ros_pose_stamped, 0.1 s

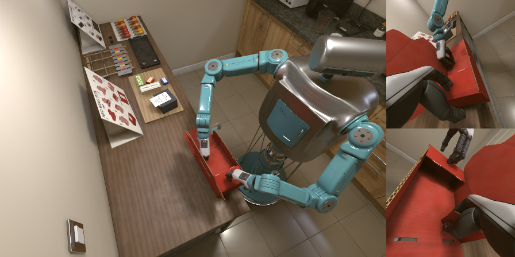R 507 -114 896, 1 1 -100, 51 86 1, 0, tips 17 40 123, 20 53 124, 5 51 124. L 460 104 973, 0 0 -100, -39 92 0, 61, tips 16 -7 124, 21 -86 125, 5 -80 123. Base. Camera 790 285 1897, -26 -49 -83, -88 48 -1
right_pose: {position: {x: 0.5067, y: -0.1140, z: 0.8963}, orientation: {x: 0.263, y: 0.965, z: 0.006, w: 0.002}}
right_gripper: {position: 0.0000}
right_thumb: {thumb_x: 0.0171, thumb_y: 0.0399, thumb_z: 0.1228}
right_index: {index_x: 0.0200, index_y: 0.0526, index_z: 0.1239}
right_middle: {middle_x: 0.0047, middle_y: 0.0514, middle_z: 0.1238}
left_pose: {position: {x: 0.4602, y: 0.1043, z: 0.9731}, orientation: {x: -0.200, y: 0.980, z: 0.002, w: 0.001}}
left_gripper: {position: 0.0609}
left_thumb: {thumb_x: 0.0155, thumb_y: -0.0071, thumb_z: 0.1242}
left_index: {index_x: 0.0209, index_y: -0.0864, index_z: 0.1253}
left_middle: {middle_x: 0.0047, middle_y: -0.0797, middle_z: 0.1230}
base: {forward: 0.0000, left: 0.0000, turn_left: 0.000}

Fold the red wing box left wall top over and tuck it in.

right_pose: {position: {x: 0.5038, y: -0.1167, z: 0.8801}, orientation: {x: 0.262, y: 0.965, z: -0.001, w: -0.003}}
right_thumb: {thumb_x: 0.0171, thumb_y: 0.0551, thumb_z: 0.1171}
right_index: {index_x: 0.0198, index_y: 0.0430, index_z: 0.1199}
right_middle: {middle_x: 0.0048, middle_y: 0.0473, middle_z: 0.1221}
left_pose: {position: {x: 0.4690, y: 0.1012, z: 0.9611}, orientation: {x: -0.083, y: 0.996, z: -0.028, w: -0.006}}
left_gripper: {position: 0.0580}
left_thumb: {thumb_x: 0.0155, thumb_y: -0.0105, thumb_z: 0.1242}
left_index: {index_x: 0.0209, index_y: -0.0834, index_z: 0.1253}
left_middle: {middle_x: 0.0037, middle_y: -0.0835, middle_z: 0.1250}
base: {forward: 0.0000, left: -0.0001, turn_left: 0.000}
